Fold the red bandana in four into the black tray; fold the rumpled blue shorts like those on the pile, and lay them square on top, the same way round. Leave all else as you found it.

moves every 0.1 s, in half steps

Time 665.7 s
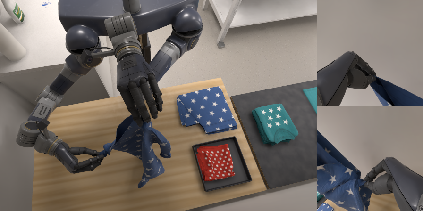C567 R453670277587545519529484406000t515541625i522552626m509553627r487547622l472549609e377700349 L493597287534557425497580559000t515458624i522449626m504453625r487453622l472451610e486665346

R536520509520504481500 L482488499497494496500
R538518510520504481500e516526512 L482488499497494498500
R538516510519504483500 L485488498497494498500
R534514510518504485500 L487492499498494499500
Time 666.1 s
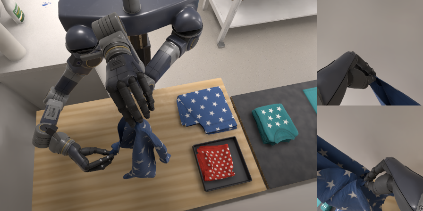C567 R461673279593529522525495403000t515541625i522551626m509553627r487547622l472549609e381706351 L489595285539555426496582558000t515458624i522449626m504453625r487453622l472451610e486663346

R529510509514504487500 L490494501498496499500
R521506507510504490500 L492494502498498499500
R515504506506502494500 L496496503
L500498504500498500500
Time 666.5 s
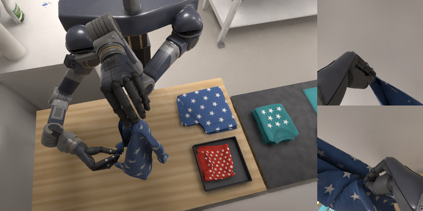C567 R465675279595521522523500403000t515541625i522551626m509554627r487547622l472549609e384710353 L488595285540554426495582557000t515458624i522449626m504453625r487453622l472451610e485662347

hold
R503498504500500500500
hold
L503496504
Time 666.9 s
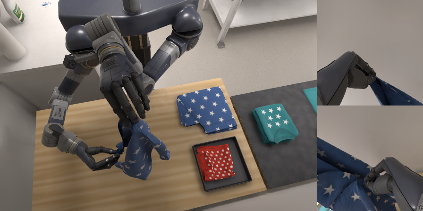C567 R465675279595521522523500403000t515541625i522551626m509554627r487547622l472549609e384710353 L488595285540554426495582557000t515458624i522449626m504453625r487453622l472451610e485662347

hold
R501498503
hold
hold
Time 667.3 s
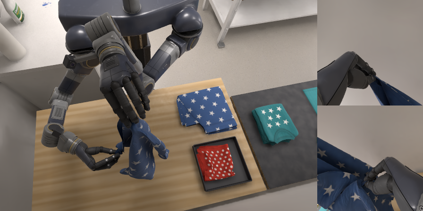C567 R465674279595521522523500403000t515541625i522551626m509554627r487547622l472549609e384710353 L488595285540554426495582557000t515458624i522449626m504453625r487453622l472451610e485662347

Rt505535481i497481491m496488493r500504501l499503501
Rt502509495i499504500m495504498r499515502l497515502
R503500504t501480500i499522500m497520499r499526502l499528501
Rt502471501i500525500m499522500r500524499l502527499
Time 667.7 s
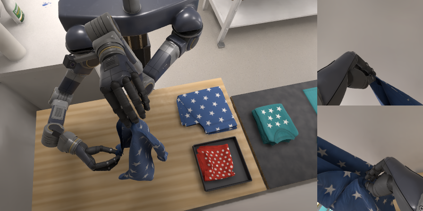C567 R465675279595521522523500403018t515533624i521565626m505566626r486567624l470571611e384710353 L488595285540554426495582557000t515458624i522449626m504453625r487453622l472451610e485662347

Rt501468500i499522498m499517499r501514498l503517498
Rt500485499i500512498m499510499r501509498l502508498
Rt500497500i500504500r500506499
Rr500504500
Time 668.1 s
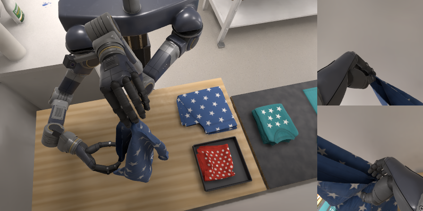C567 R465675279595521522523500403054t515512624i521581625m504580625r487580622l472583609e384710353 L488595285540554426495582557000t515458624i522449626m504453625r487453622l472451610e485662347

hold
Rt500501500
R501498503
R499498502
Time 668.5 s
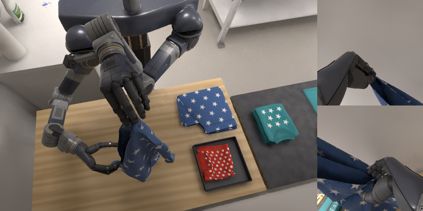C567 R465675279595521522523500403052t515513625i521580626m504580625r487581622l472583609e384710353 L488595285540554426495582557000t515458624i522449626m504453625r487453622l472451610e485662347

R495500502
R490502501
R484504500
R479506497
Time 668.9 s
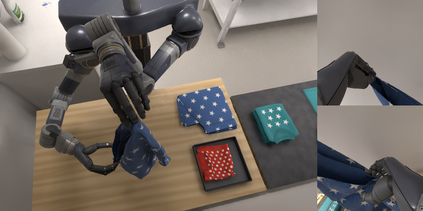C567 R462676279595521522523500403052t515513624i521580626m504580625r487581622l472583609e384710354 L488595285540554426495582557000t515458624i522449626m504453625r487453622l472451610e485662347

R472508496
R466510495e493498508
R462510495e491496509
R462512495
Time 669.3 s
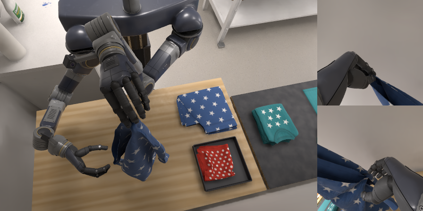C567 R454678277595521522523500403052t515513624i521580626m504580625r487581622l472583609e383710356 L488595285540554426495582557000t515458624i522449626m504453625r487453622l472451610e485662347

R464510494
R470508497 L503498504
R476506498
R483504497
